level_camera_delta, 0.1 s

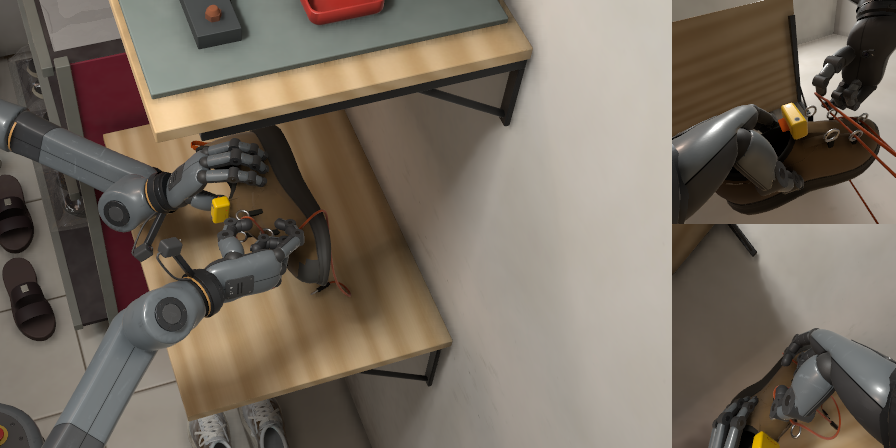R -30 1258 917, 11 23 97, 99 2 -12, 16, tips 17 24 108, 26 69 109, 6 44 75, -13 40 67. L -48 1311 1015, 99 8 -8, -8 100 0, 58, tips 18 -9 124, 27 -81 125, 6 -85 125, -16 -88 121. Camera 1558, 4 81 59, 100 -5 0

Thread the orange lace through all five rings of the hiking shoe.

R500497478500499500501t500500500i500501500m500500500r500499500 L499497500500500499485t505449484i500528494m500515498r494506500
